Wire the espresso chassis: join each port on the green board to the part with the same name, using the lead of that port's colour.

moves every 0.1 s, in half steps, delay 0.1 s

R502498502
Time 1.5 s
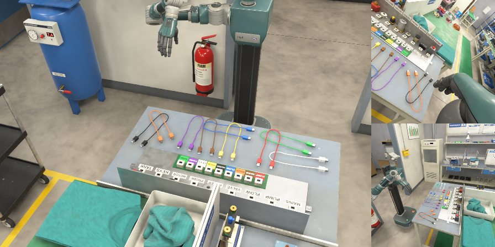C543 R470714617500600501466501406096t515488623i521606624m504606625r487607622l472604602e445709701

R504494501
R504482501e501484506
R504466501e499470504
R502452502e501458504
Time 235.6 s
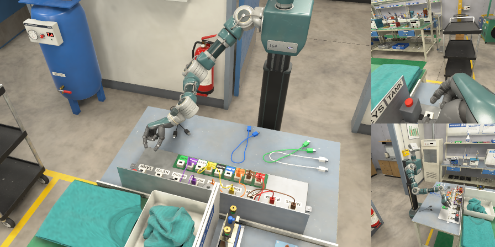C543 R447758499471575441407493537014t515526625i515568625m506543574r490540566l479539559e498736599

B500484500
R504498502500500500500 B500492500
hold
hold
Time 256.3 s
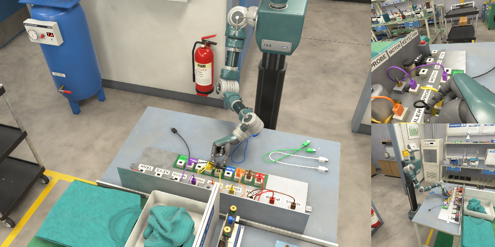C543 R517778488476571434406500534005t514532624i516559625m507545562r490543556l478542551e535758591

R516502512500504497500
R516504512500504497500
R511508509
R506510503
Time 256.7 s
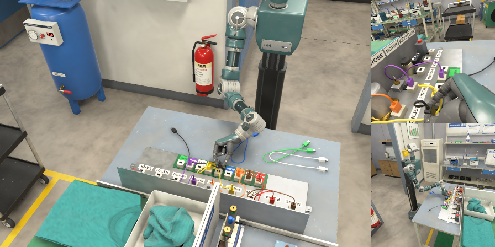C543 R520778490475571434407502537005t514532624i516560625m507545562r490543556l478542551e537759592

R501508501
R500504500
R497502497
R493500493
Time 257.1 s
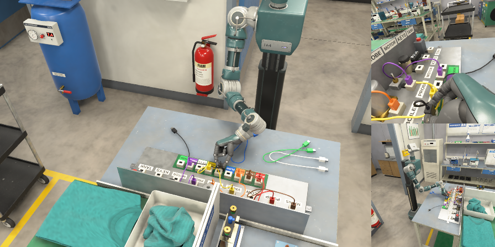C543 R520780491475571434407502537005t514532624i516560625m507545562r490543556l478542551e538759592

R491498490
R489498491
R490498493
R492498494
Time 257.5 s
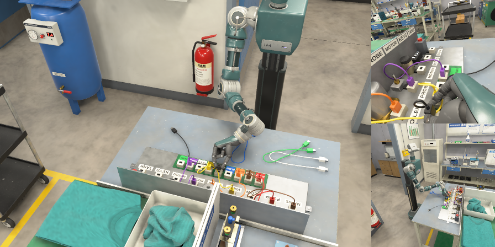C543 R518780489475571434407502537005t514532624i516560625m507545562r490543556l478542551e537758591

R499500499
R507500505
R510500507
R507500505
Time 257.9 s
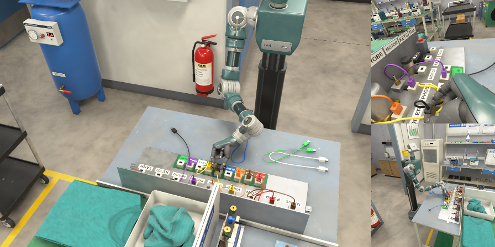C543 R517780488475571434407502537005t514532624i516560625m507545562r490543556l478542551e537758591

R504504502
R503506500
R501508501
R501510501
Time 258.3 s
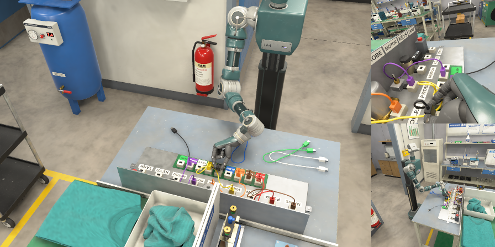C543 R518781489475571434407502537005t514532624i516560625m507545562r490543556l478542551e537758591

hold
Rt502520493i503481493m500500501
Rt502523492i504478491
Rt503526490i505475489
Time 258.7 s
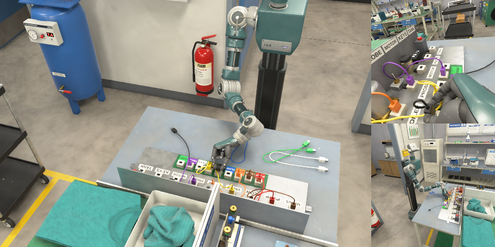C543 R518782488475571434407502537005t515532624i516559625m507545562r490543556l478542551e537758591

Rt503530487i506471486
R504508504t504533485i507468484
R505510506
R505510506
R505512506i506468484
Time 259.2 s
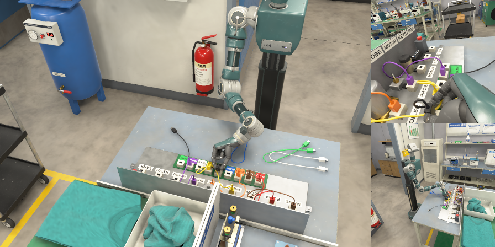C543 R518782489475570434407502537004t515533624i516559625m507545563r490543556l478542551e537759591

hold
hold
R503506503
hold
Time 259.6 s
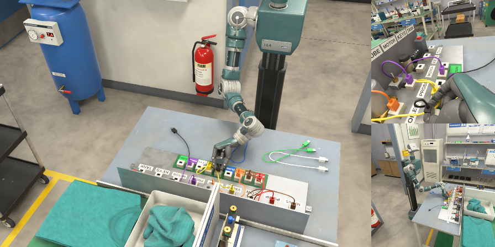C543 R518783489475570434407502537004t515533624i517560626m507545563r490543556l478542551e538759592

Rt504535483i506465481
R503510503t505537481i507463479
R503516503t505538481
R503518503
R504520504
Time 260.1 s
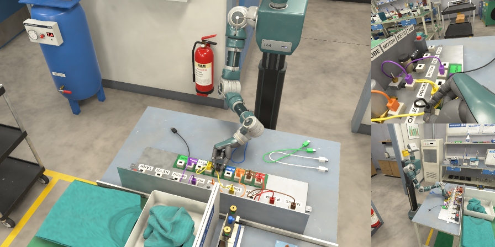C543 R518783489475570433407502537004t516534624i516560625m507545563r490543556l478542551e538759592

hold
hold
hold
R506524503504500502500
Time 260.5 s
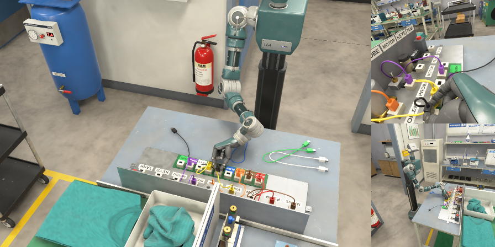C543 R518784490475570433407502537004t517534624i516560625m507545563r490543556l478542551e538759592

R506530503505500506500
R508534503505500506500
R507536502507502505500
hold
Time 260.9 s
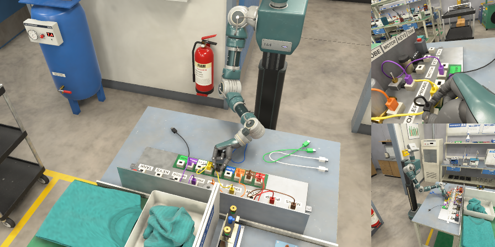C543 R518785490471569433407497537003t520534624i516560626m507545563r490543556l478542551e538759592

R504528502e496498498
Re496498501
hold
hold
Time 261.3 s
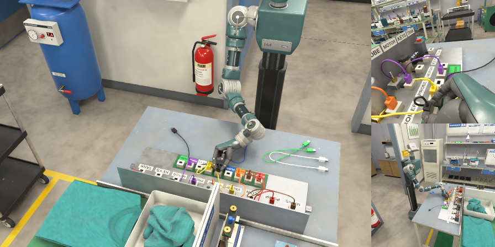C543 R519785490470569434407496537003t520534624i516560626m507545563r490543556l478542551e538759592

hold
R503512500
R500498497
R500494497
R501492499
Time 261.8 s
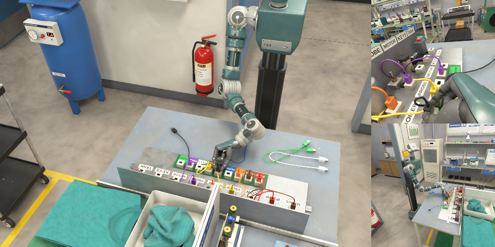C543 R518785490471570435407496537003t518534624i516560626m507545563r490543556l478542551e538759591

R503492500
hold
hold
Rt502534484i507465482m500500501r500500501
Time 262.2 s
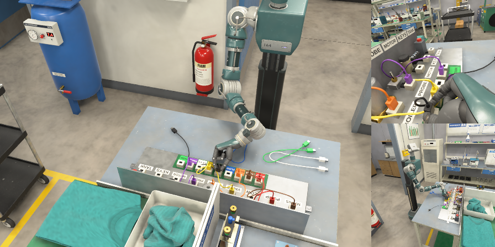C543 R518784489471571436407496537003t517534624i515560626m507545563r490543556l478542551e538758591

Rt500517493i503482492m500500502r500500503l500499501
Rt499497499i501502498m499500506r500498507l501499504
Rt499489501i500510500m499499506r500497508l501498505
Rt499489500i500511500r500498506l500499504
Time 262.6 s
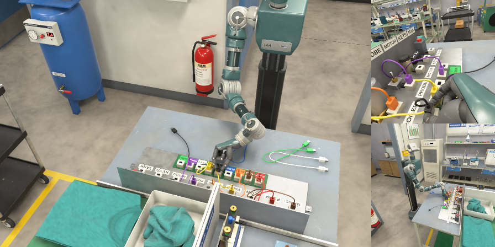C543 R518784489471571435407496537007t516532624i516562625m506545567r490542560l478541553e538758591

Rt499490501i499509501m500500503r500499503
Rt499497500i499503500m500500502r500500502l500500502
Ri499500500m500500502
R501496501500500497500t500502500m500500502l500500502
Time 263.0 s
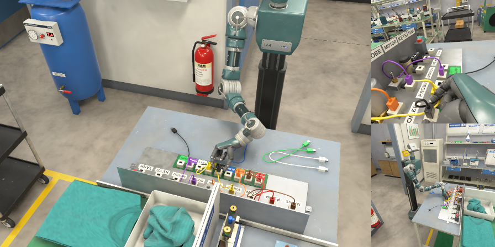C543 R518783489471571435407496537020t515522624i515571625m506544571r490540566l478540557e538758591

R500488503497498494500i500499500m500500502
R500476503502498493500m500500502
R500466503507494493500m500500502
R500458497520490492500
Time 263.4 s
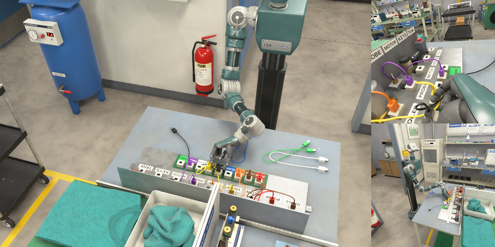C543 R518779490476573436407500535019t515523624i515571625m506544573r490540566l478540558e537758591

R496460493533484489500l501499501
R495466483543480488500
R495478477550476487500e480454437
R496488469554474488500
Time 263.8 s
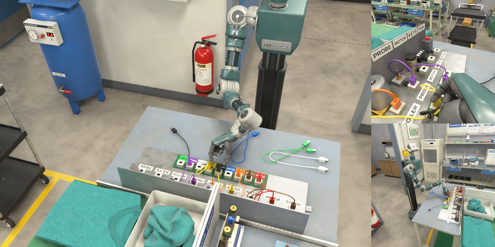C543 R518774488488587453403500525019t515523624i515571625m506544574r490540566l479539559e535754585

R493494460557474491500
R495500456546478493500
R496502460527488497500
R498504472
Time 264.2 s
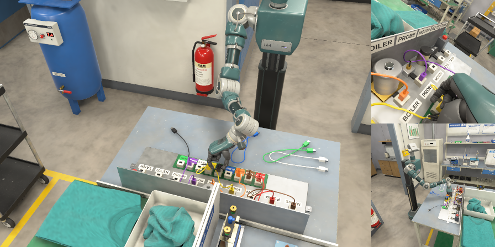C543 R516774481499599485400500509019t515523624i515571625m506544574r490540566l479539559e533742570

R499502482e498478480
R502502490e493486490
R500500497
hold
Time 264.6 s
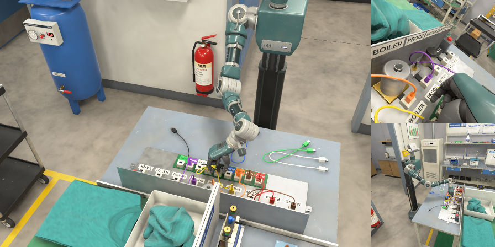C543 R516775477499599486400500508019t515523624i515571625m506544574r490540566l479539559e534736565

R501498501
hold
R503506500t500505500i500495500
R504518502503500500500e495492494
R506532503t500501500i500499500e493492495
R503540503t501509498i501491498m500500499r500500499l500500499
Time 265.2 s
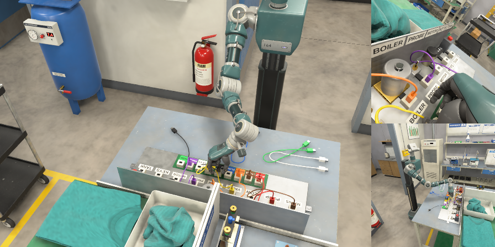C543 R516776477499599487400500509014t515527624i515567625m506544574r490540566l479539559e533736564

R503544503t500501500i500498500m500500501r500500501l500500501
R503540500t501508498i501492498m500500499r500500499l500500499
R503532503t499497501i499503501m500500501r500500501l500500501
R501528504
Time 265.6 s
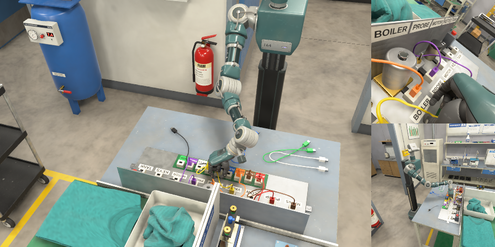C543 R516784477499599487400500509007t515531624i516563625m506544574r490540565l479539559e534736564

R501520504e496498498
Rt500498500r500501503l500500501
hold
Rl500500502
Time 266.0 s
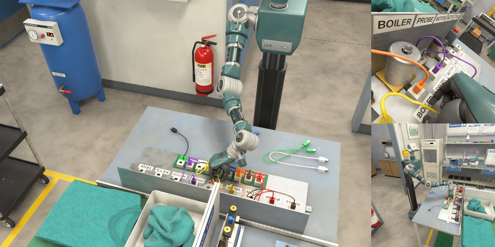C543 R516787477499599488400500509011t515529624i515565625m506544574r490540565l479539558e534735564

hold
Rr499500501
Rt500504500i500495500r499500500
R500500503l499500501
R500498500t500504500i501494500
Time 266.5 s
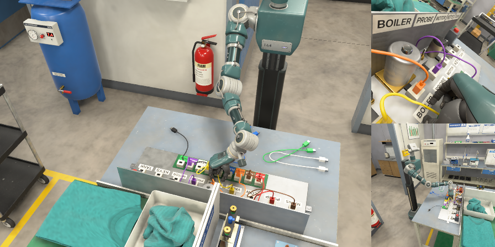C543 R516788477499599488400500509010t515529624i515564626m506544574r490540566l480539559e534735564

Rt500504500i501494500
Ri501494500
R501502504t500504500i500494500
Rt500504500i501494499
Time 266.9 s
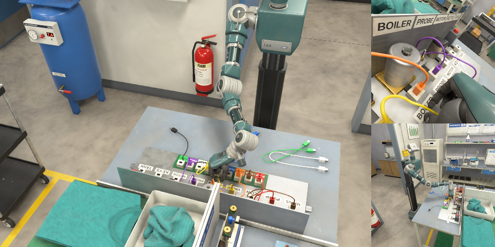C543 R516787476499599488400500509001t515534624i516557626m506544574r490540566l479539559e534735563

Rt500504500i501494499
Rt500504500i501495499
R498502504t500504500
R496500504t500506500i501495499
